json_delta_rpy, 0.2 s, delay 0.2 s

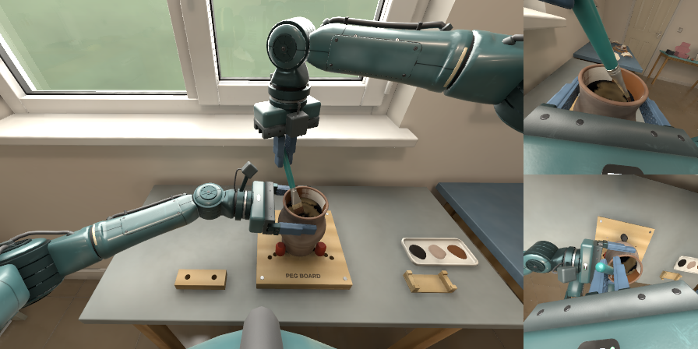R 485 -46 249, 0 0 -100, 41 -91 0, 11. L 434 -97 150, -1 -99 -12, -100 1 0, 93. Base. Head 0 40. Camera 114 0 518, 77 0 -64, 0 -100 0

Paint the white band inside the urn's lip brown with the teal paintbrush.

{"right": {"position": {"x": -22.4, "y": 1.4, "z": -0.1}, "rotation": {"roll": 0.0, "pitch": -0.2, "yaw": 19.7}, "grip": 0.00}, "left": {"grip": 0.75}}
